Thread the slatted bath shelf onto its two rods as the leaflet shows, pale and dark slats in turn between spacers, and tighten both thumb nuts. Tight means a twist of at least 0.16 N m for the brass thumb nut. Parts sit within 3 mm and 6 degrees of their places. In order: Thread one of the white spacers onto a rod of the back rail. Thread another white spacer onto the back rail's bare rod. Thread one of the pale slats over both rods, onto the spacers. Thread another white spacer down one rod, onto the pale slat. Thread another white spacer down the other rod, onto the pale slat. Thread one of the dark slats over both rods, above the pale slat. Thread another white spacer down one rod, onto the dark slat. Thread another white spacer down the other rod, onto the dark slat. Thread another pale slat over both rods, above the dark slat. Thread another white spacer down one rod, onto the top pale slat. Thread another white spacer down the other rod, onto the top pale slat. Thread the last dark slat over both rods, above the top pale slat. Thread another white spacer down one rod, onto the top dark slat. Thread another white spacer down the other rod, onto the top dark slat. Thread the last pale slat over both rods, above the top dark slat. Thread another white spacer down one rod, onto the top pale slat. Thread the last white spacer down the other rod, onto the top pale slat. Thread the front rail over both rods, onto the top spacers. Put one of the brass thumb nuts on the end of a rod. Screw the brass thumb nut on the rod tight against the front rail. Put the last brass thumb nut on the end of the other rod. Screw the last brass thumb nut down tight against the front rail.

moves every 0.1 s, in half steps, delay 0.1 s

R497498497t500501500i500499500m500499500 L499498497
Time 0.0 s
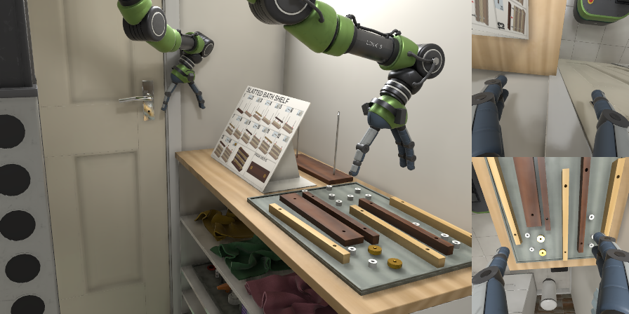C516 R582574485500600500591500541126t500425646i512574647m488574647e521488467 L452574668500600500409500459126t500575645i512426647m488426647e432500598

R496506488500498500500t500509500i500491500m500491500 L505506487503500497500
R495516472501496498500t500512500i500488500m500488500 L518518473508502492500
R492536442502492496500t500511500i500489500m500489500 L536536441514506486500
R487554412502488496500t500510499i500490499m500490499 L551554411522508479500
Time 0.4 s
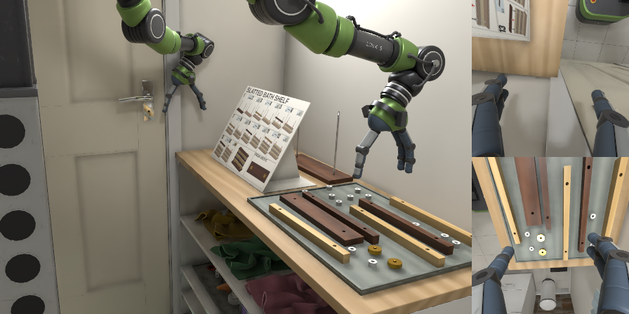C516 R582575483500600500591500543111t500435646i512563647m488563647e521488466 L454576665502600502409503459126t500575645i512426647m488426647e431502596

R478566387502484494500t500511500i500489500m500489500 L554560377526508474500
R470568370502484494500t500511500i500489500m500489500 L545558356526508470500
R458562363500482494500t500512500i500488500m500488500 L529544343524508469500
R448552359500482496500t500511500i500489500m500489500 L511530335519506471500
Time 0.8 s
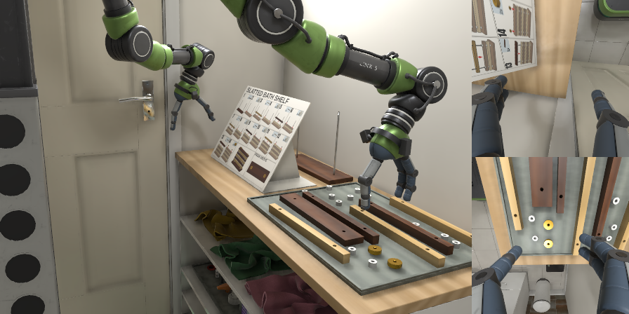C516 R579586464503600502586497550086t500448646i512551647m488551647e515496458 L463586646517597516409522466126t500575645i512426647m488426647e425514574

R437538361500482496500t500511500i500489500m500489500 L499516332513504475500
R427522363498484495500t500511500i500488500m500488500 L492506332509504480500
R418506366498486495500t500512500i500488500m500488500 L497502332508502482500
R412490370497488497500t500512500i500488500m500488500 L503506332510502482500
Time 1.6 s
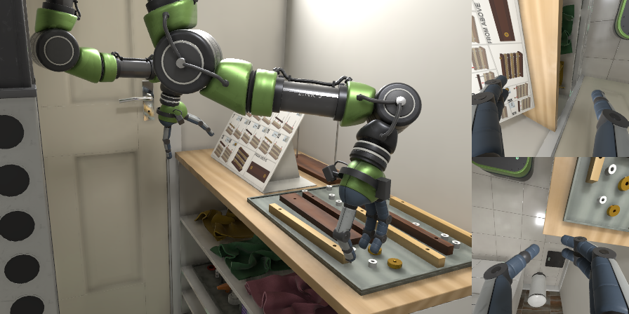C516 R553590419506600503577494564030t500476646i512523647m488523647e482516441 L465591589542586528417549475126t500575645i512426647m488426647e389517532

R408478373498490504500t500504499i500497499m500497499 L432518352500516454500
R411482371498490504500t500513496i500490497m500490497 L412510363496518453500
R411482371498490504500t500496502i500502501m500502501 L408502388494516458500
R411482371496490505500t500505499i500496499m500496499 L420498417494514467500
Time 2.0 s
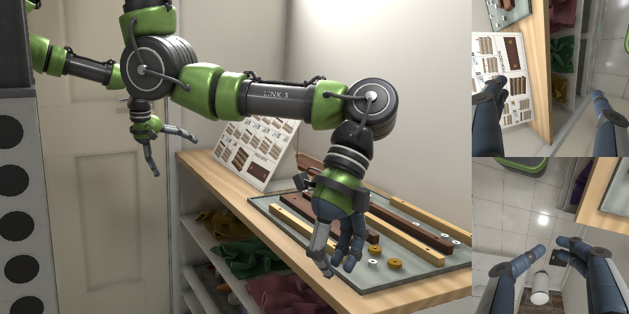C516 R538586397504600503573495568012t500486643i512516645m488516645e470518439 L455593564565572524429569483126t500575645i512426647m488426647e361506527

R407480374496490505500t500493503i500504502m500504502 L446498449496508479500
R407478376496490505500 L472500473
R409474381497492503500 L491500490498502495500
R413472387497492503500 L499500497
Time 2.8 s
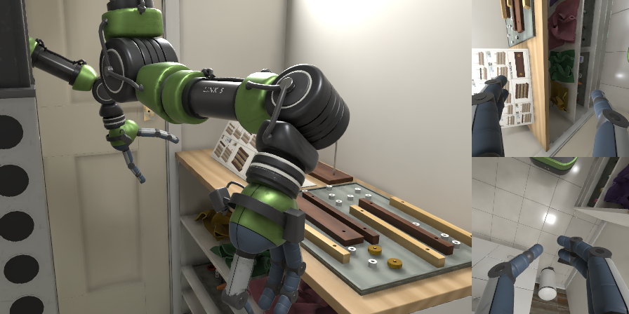C516 R510579360501600501566499575022t500480646i512519646m488519646e462519435 L446593555574564519438577484126t500575645i512426647m488426647e346496529

hold
hold
hold
hold
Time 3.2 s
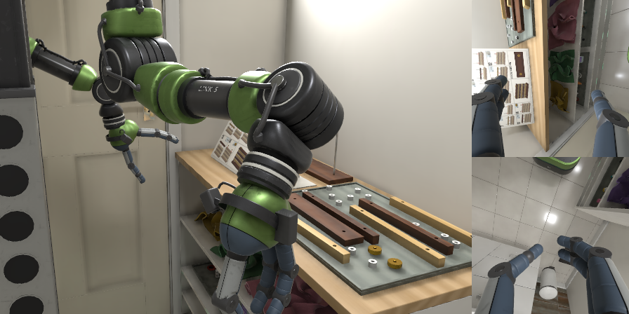C516 R508578358500600500566500576022t500480646i512519646m488519646e462519435 L446593555574564519438577484126t500575645i512426647m488426647e346496529

hold
B501500503
B503501511
B505501521
B508502532
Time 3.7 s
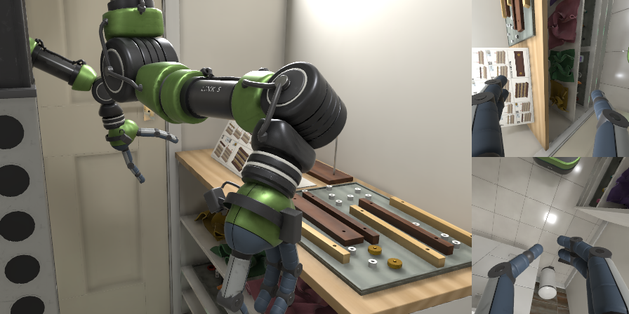C516 R511579359501600500564500576022t500480646i512519646m488519646e463519436 L445593556574564520438577483126t500575645i512426647m488426647e346496528

B511502542
B513503551
B515504558
B516504565
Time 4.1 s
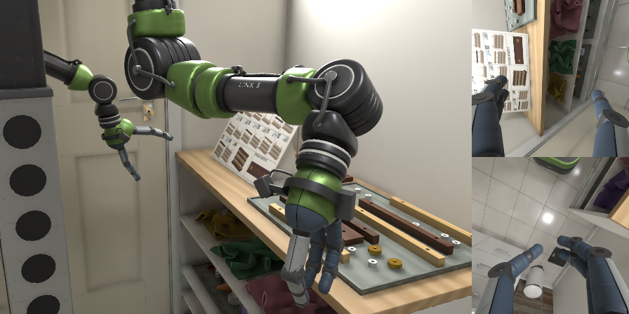C516 R529579375500600500555500584022t500480646i512519646m488519646e473519445 L440593562571564529441577476126t500575645i512426647m488426647e345496523

B517504571
B519505575
B520506578
B519505579
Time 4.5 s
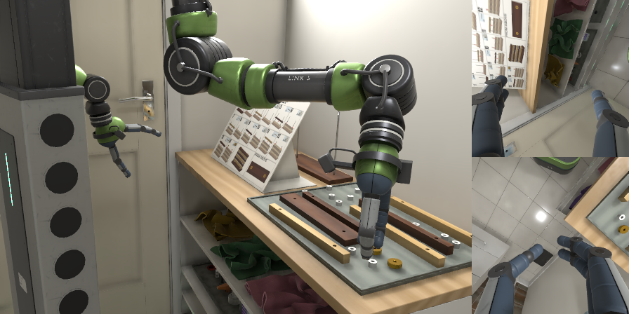C516 R556579407500600500536500593022t500480646i512519646m488519646e486519464 L430593571563564543447577464126t500575645i512426647m488426647e345496513

B519505578
B519505576
B518505573
R497498499500500500500 B517504568
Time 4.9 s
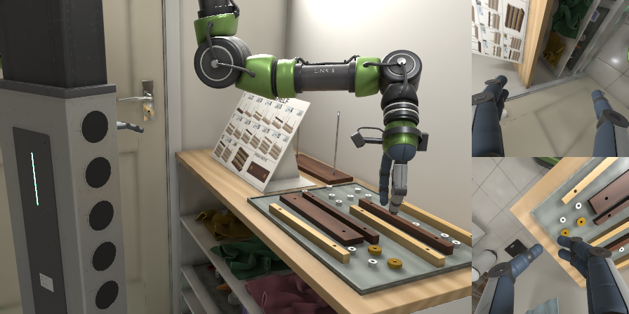C516 R577579450500600500513500599022t500480646i512519646m488519646e496519488 L416593579551564557457577452126t500575645i512426647m488426647e347496502

B516504561
B514504554
B511503546
B509502536
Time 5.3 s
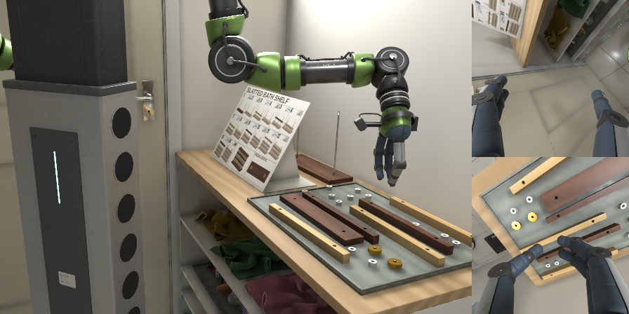C516 R587579487500600500494500600022t500480646i512519646m488519646e499519509 L404593583540564565467577445126t500575645i512426647m488426647e351496495

B506501526
R499500498 B504501515
hold
hold
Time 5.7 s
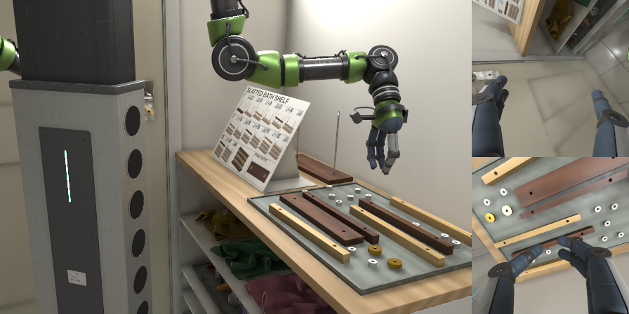C516 R588578503500600500485500599022t500480646i512519646m488519646e500519518 L398593584534564569472577442126t500575645i512426647m488426647e353496491

hold
hold
hold
hold
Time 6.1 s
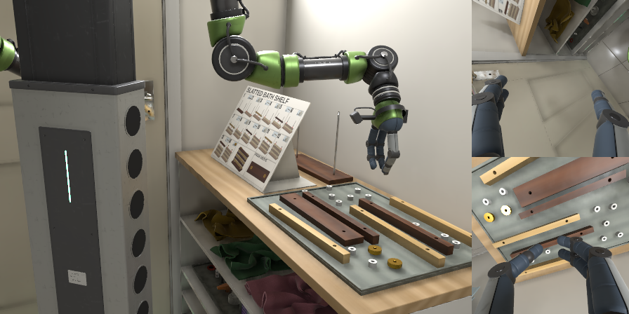C516 R588579503500600500485500599022t500480646i512519646m488519646e500519518 L398593584534564569472577442126t500575645i512426647m488426647e353496491

E496500
E477500
E447500
E413500
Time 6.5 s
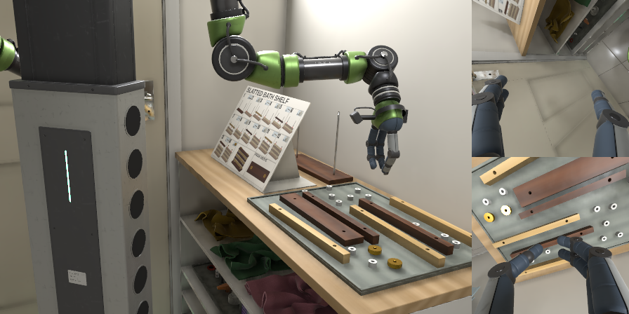C516 R588579503500600500485500599022t500480646i512519646m488519646e500519518 L398593584534564569472577442126t500575645i512426647m488426647e353496491

E389500
E379500
E388500
E412500
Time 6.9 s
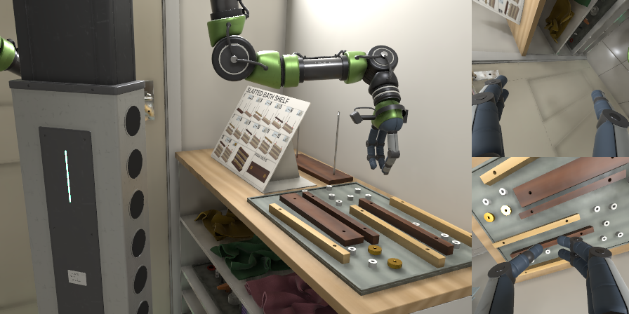C516 R588579503500600500485500599022t500480646i512519646m488519646e500519518 L398593584534564569472577442126t500575645i512426647m488426647e353496491

E447500
hold
hold
hold
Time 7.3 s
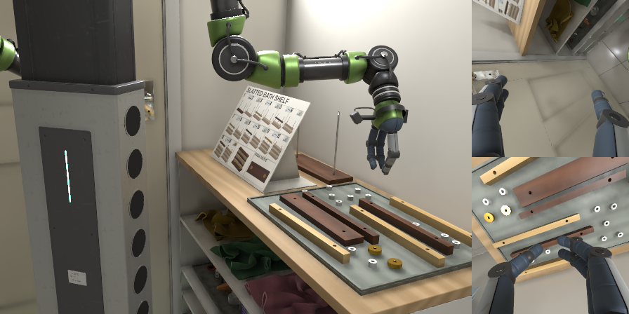C516 R588579503500600500485500599022t500480646i512519646m488519646e500519518 L398593584534564569472577442126t500575645i512426647m488426647e353496491

hold
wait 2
L500502500
R498510499e500512500 L500512500e500512500
R497528501e500528500 L497528501e503528499
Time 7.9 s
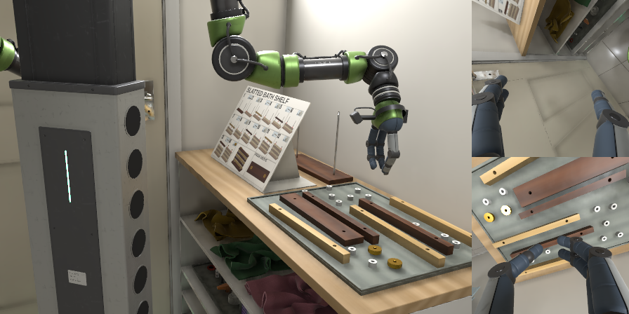C516 R588579503500600500485500599022t500480646i512519646m488519646e500519518 L398593584534564569472577442126t500575645i512426647m488426647e353496491

R497546501e500544500 L497544501e505544498
R499554502e500550500 L499554502e502552501
R500552500e500552500 L500552500e500552500
R500538500e500546500 L500540500e498544499
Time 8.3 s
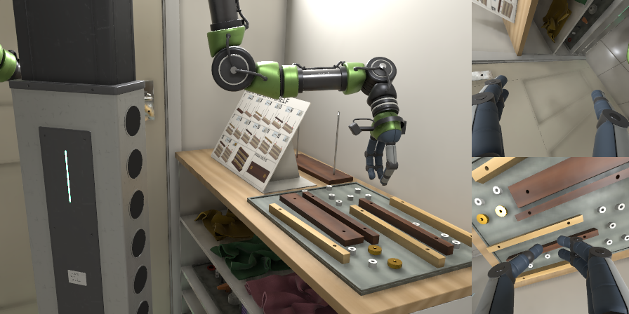C516 R588586503500600500485500599022t500480646i512519646m488519646e500525518 L398600584534564569472577442126t500575645i512426647m488426647e353502491

hold
hold
hold
hold
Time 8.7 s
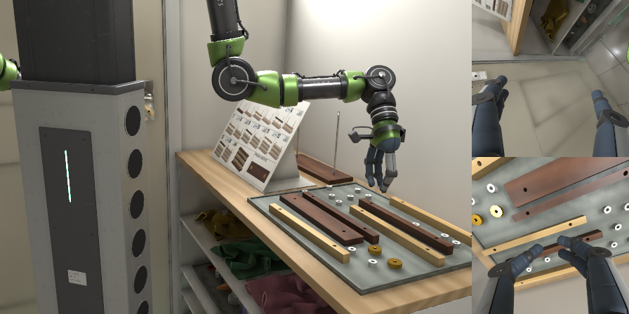C516 R588590503500600500485500599022t500480646i512519646m488519646e500531518 L398604584534564569472577442126t500575645i512426647m488426647e353507491

R528516499
R561534497
R590552494
R601560494500498500500
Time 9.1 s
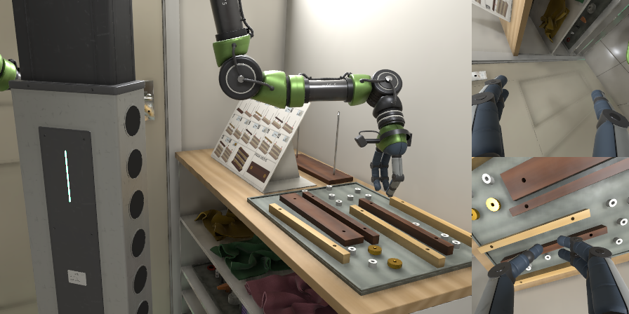C516 R594593503500600500485500599022t500480646i512519646m488519646e504530518 L398604584534564569472577442126t500575645i512426647m488426647e352507491

R592556494
R576546494
R552532497
R533520498
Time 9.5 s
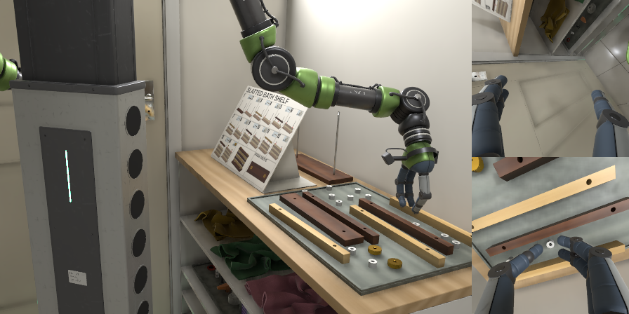C516 R610603502499600500484500599022t500480646i512519646m488519646e522524518 L398604584534564569472577442126t500575645i512426647m488426647e352507491

hold
hold
hold
hold
hold
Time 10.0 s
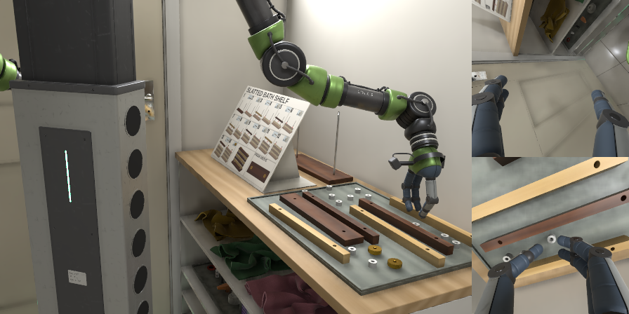C516 R613605501500600500484500599022t500480646i512519646m488519646e528522518 L398604584534564569472577442126t500575645i512426647m488426647e352507491

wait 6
R497518501
R497538501
R497550501
R499546502t500505500i500496500m500496500
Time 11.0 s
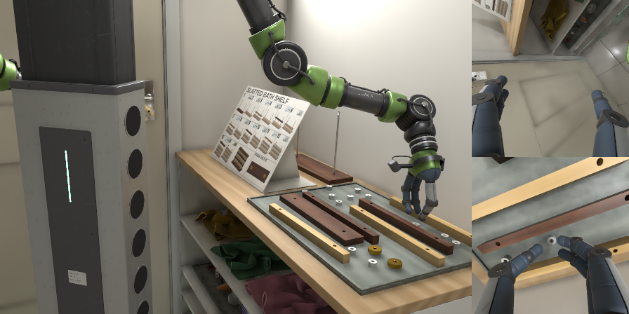C516 R613608501500600500484500599022t500480646i512519646m488519646e529521518 L398604584534564569472577442126t500575645i512426647m488426647e352507492

R499530502
R498514499t500506500i500495500m500495500
R498504499t500506500i500495500m500495500
Rt500505500i500495500m500495500
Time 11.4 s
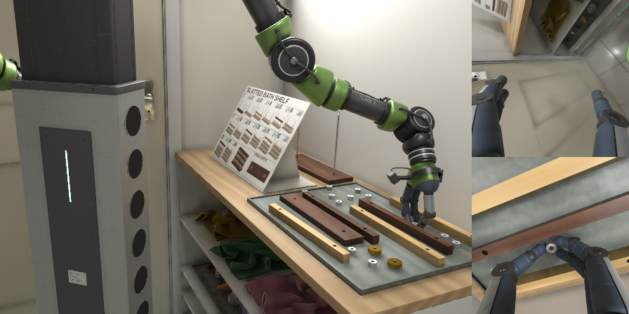C516 R613614502500600500484500599014t500484646i512515646m488515646e533519518 L398604584534564569472577442126t500575645i512426647m488426647e352507492

Rt500506500i500495500m500495500
Rt500503498i500499499m500499499
Rt500506497i500497498m500497498
R498494504t500508495i500494497m500494497
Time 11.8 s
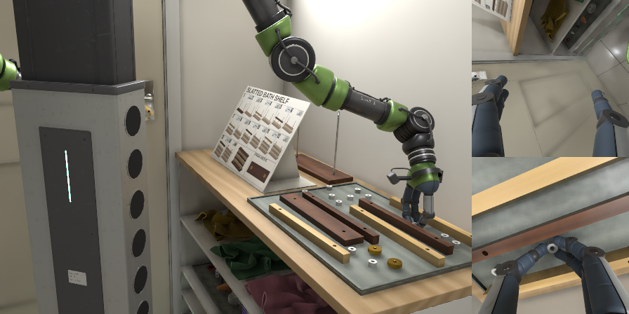C516 R613614501500600500484500599008t500488646i512513647m488513647e533519518 L398604584534564569472577442126t500575645i512426647m488426647e352507492

R494468511500494500500i500493497
R488438526500488500500t500507497
R476414557500470500500
R466404591500454500500
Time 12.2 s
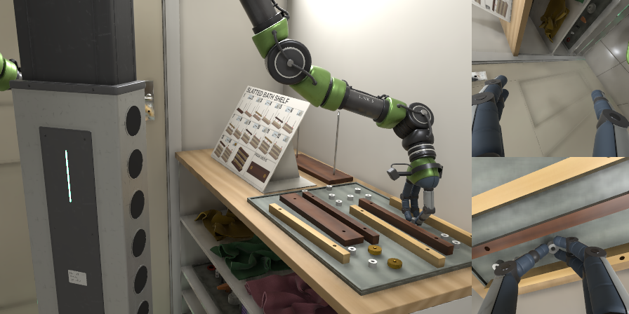C516 R613610503500600500482500598006t500489644i512513646m488513646e529521519 L398604584534564569472577442126t500575645i512426647m488426647e352507492

R457404616500442500500
R455408628500436500500
R454414634500434500500
R453420636500432500500
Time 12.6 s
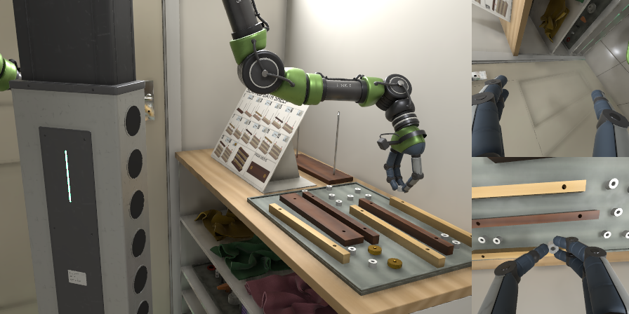C516 R607594520500600500454500589007t500489644i512513646m488512646e514527522 L398604584534564569472577442126t500575645i512426647m488426647e352507492

R452422638500430500500
R452422638501430503500
R452418638501430503500
R453414636502432501500
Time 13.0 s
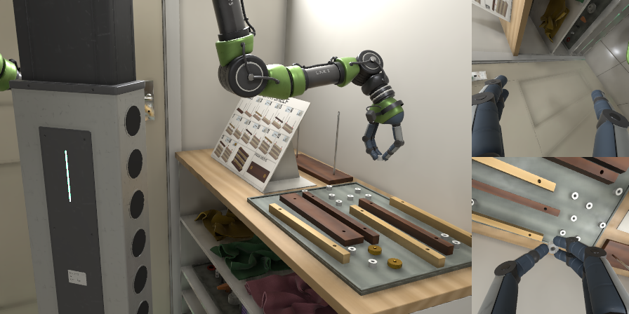C516 R599581543501600499423501564006t500489644i512513646m488512646e505530524 L398604584534564569472577442126t500575645i512426647m488426647e352507492

R454414634502432501500
R454416634502430501500
R454422639502430501500
R455430640502430501500
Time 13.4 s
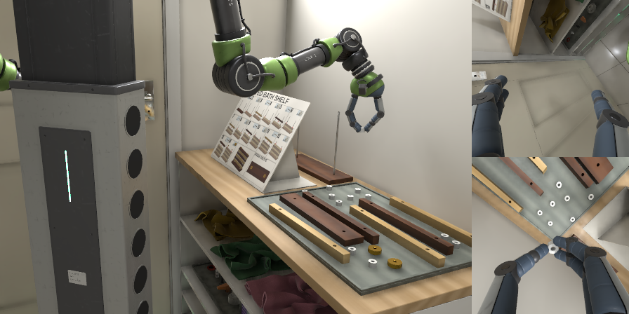C516 R592567566500600499404501529006t500489644i512513646m488512646e503530527 L398604584534564569472577442126t500575645i512426647m488426647e352507492

R459442633502434501500
R464456620502442501500
R473470590502454501500
R482480563502468501500
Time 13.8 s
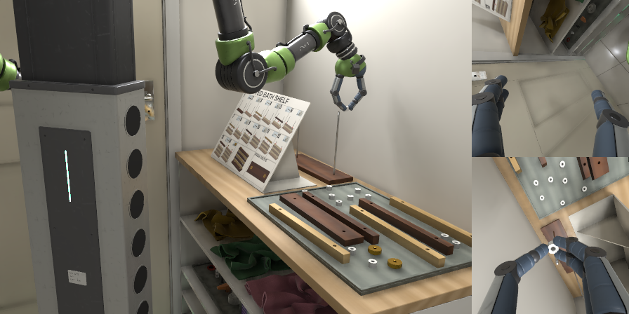C516 R585556588500600499400500490006t500489644i512513646m488512646e505528534 L398604584534564569472577442126t500575645i512426647m488426647e352507492

R488488539502480501500 L498500499
R491492525502488501500
hold
hold
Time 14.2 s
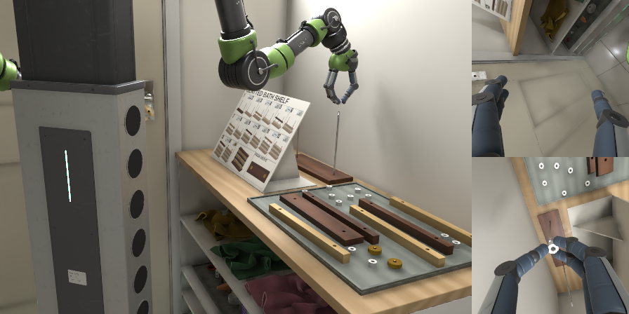C516 R582554597500600500403500475006t500489644i512513646m488512646e506527537 L398604584534564569472577442126t500575645i512426647m488426647e353507491

hold
Rt500506498i500493497m500493497
hold
hold
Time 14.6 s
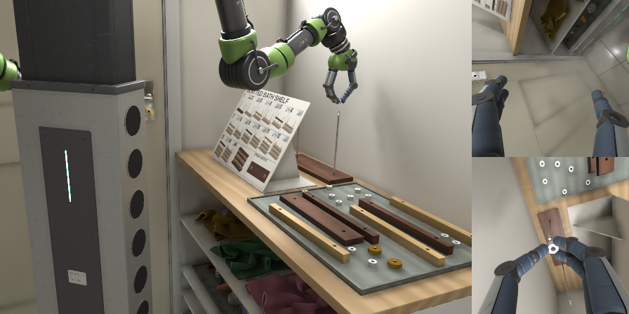C516 R582554598500600500403500474006t500489645i512513646m488512646e507527537 L398604584534564569472577442126t500575645i512426647m488426647e353507491

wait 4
R499500497
hold
hold
hold
R503512499
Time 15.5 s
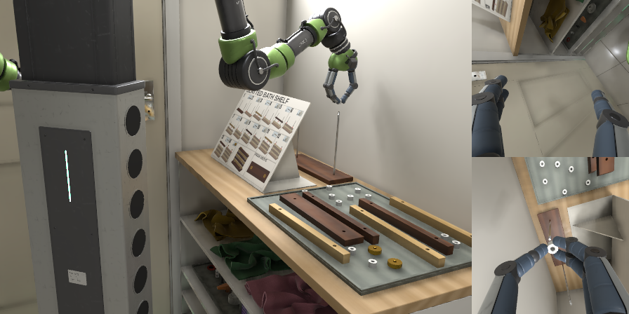C516 R582554598500600500403500474006t500489645i512512646m488512646e507527537 L398604584534564569472577442126t500575645i512426647m488426647e353507491

R505524498
R505532498
R503532499
R500530500
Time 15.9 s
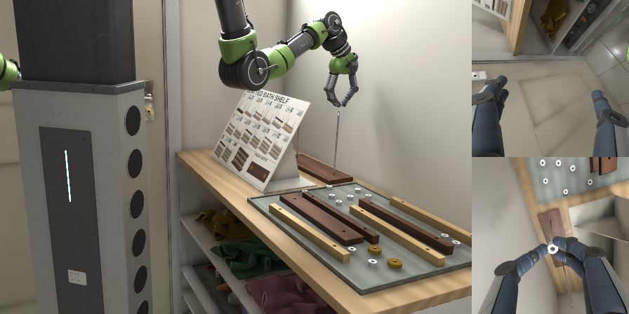C516 R583557598500600500403500474006t500489645i512512646m488512646e506527537 L398604584534564569472577442126t500575645i512426647m488426647e353507491

R500532500504500500500
R499538497514500508500
R501544494523500512500
R502552492532500517500
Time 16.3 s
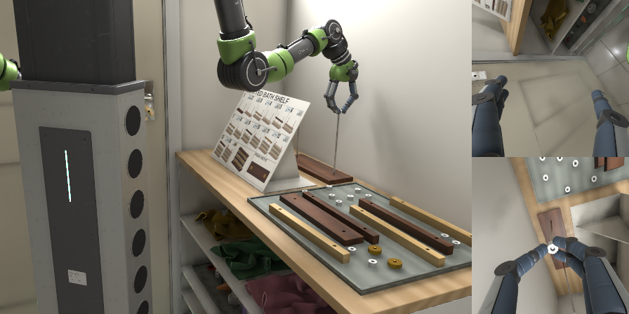C516 R583563598498600503403499474006t500489645i512512646m488512646e505528535 L398604584534564569472577442126t500575645i512426647m488426647e353507491

R502556492537500520500
R502562492539500521500
R502568492537500520500
R502584492526500514500
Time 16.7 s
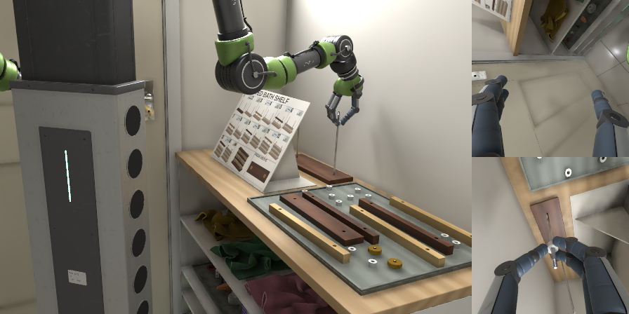C516 R583572597487597522404493473006t500489645i512512645m488512646e504529531 L398604584534564569472577442126t500575645i512426647m488426647e353507491

R501600494i500495499m500494498
R500614496
R499618497
R499618497
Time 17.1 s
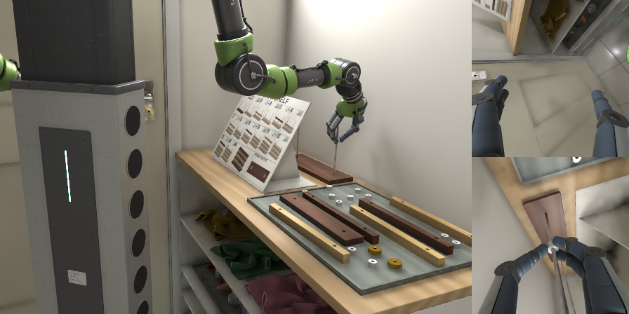C516 R584587597481593533404490472006t500489645i512512645m488513646e504529529 L398604584534564569472577442126t500575645i512426647m488426647e353507491

R499612497
R499594497
R497570496
R496542498m500492497
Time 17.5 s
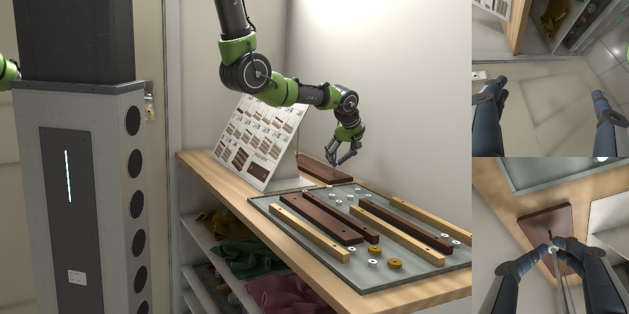C516 R584606597481592533404490472006t500489645i512512646m488513646e507528531 L398604584534564569472577442126t500575645i512426647m488426647e353507491

Rt500504499i500496499m500494498
Rt500502500i500499500m500498500
R499502497t500499500i500501500m500501500
Rt500498500i500502500m500502500
